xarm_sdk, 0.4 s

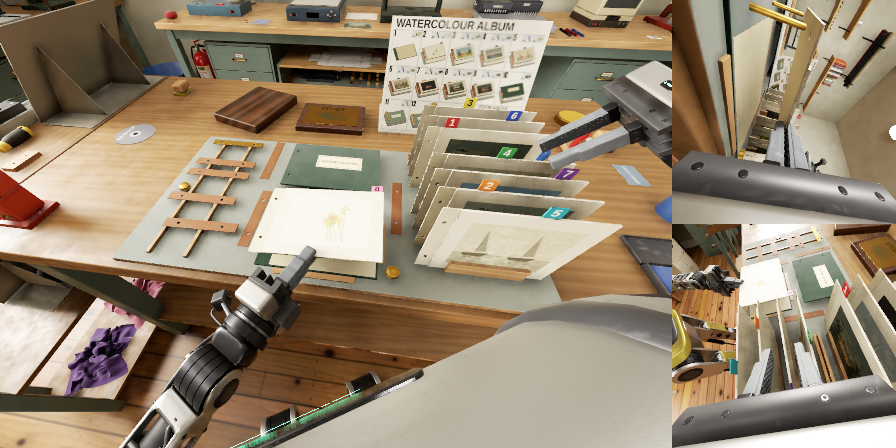R 282 -427 224, 33 63 -71, 88 -47 0, 30. L 324 -53 77, 60 -80 2, 4 6 100, 3. Base. Head -20 52. Camera 111 -26 433, 58 -21 -79, -34 -94 0
right.set_servo_cartesian([281.6, -427.2, 224.3, 179.7, -45.1, 62.5])
right.set_gripper_position(234)
left.set_servo_cartesian([324.1, -53.3, 76.8, 88.8, 3.8, 36.9])
left.set_gripper_position(23)
base.move(0.0, 0.0, 0.0)
head.move(-20.0, 51.9)

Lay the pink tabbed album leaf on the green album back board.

right.set_servo_cartesian([281.6, -427.1, 224.3, 179.7, -45.1, 62.5])
left.set_servo_cartesian([327.9, -53.6, 73.8, 88.2, 3.4, 36.9])
left.set_gripper_position(0)
